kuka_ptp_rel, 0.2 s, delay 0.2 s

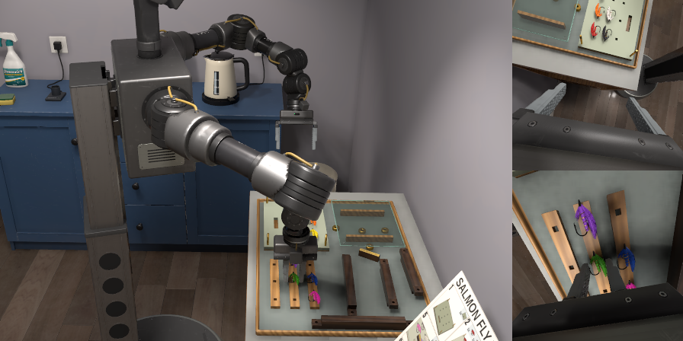R joints 85 58 -120 125 -62 -21 78, 352 -368 854, 0 0 -100, 96 -28 0, 29. L joints 93 33 -106 95 -56 19 50, 527 148 973, -12 -43 -90, -96 27 0, 110. Torso joints 797. Base. Camera -81 -1517 1850, 24 84 -48, 96 -26 1

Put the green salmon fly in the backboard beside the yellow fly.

R: PTP_REL {A1 2.41, A2 -0.23, A3 0.84, A4 2.08, A5 -2.55, A6 1.74, A7 2.85}
R: GRIP(26.0)
L: PTP_REL {A1 -0.01, A2 0.00, A3 -0.01, A4 -0.05, A5 0.00, A6 0.03, A7 -0.04}
